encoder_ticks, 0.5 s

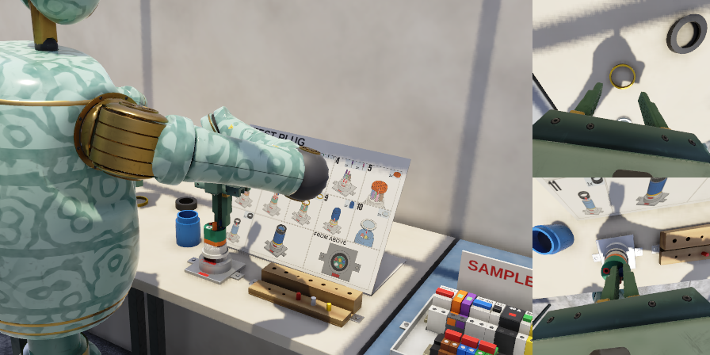R joints 75 21 -86 107 -146 112 29, 389 -42 124, 1 0 -100, 32 -95 0, 9. L joints 74 65 -90 95 105 -87 -134, 444 398 76, 0 1 -100, -19 -98 -1, 64. Torso joints 399. Base. Camera -456 -1060 748, 64 67 -37, 73 -69 2
2898,2289,1072,3263,392,3327,2381,9,2891,2788,1027,3125,3239,1058,519,64,399,0,0,2048

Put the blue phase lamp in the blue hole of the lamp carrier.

2894,2286,1066,3256,390,3324,2381,24,2891,2788,1027,3126,3239,1057,520,64,399,0,0,2048
